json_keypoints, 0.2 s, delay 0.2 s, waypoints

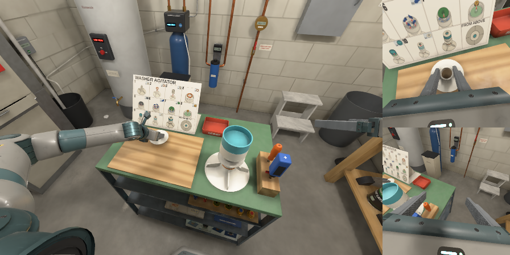R 611 -362 346, 69 35 -63, 37 -92 -11, 128. L 663 348 41, 64 -8 -76, -13 -99 0, 42. Base. Camera 134 20 705, 68 17 -72, 24 -97 0
{"right": {"points": [528.5, -404.8, 421.7, 583.3, -294.2, 353.7, 638.8, -430.4, 337.7]}, "left": {"points": [586.1, 357.4, 131.9, 659.2, 316.6, 40.5, 667.3, 378.5, 40.6]}, "base": [0.0, 0.0, 0.000]}

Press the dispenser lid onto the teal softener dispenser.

{"right": {"points": [528.3, -405.1, 421.4, 582.9, -294.1, 353.7, 639.1, -430.1, 338.0]}, "left": {"points": [576.7, 312.2, 253.1, 642.1, 268.2, 158.9, 655.5, 319.0, 159.2]}, "base": [0.5, -0.2, 0.000]}
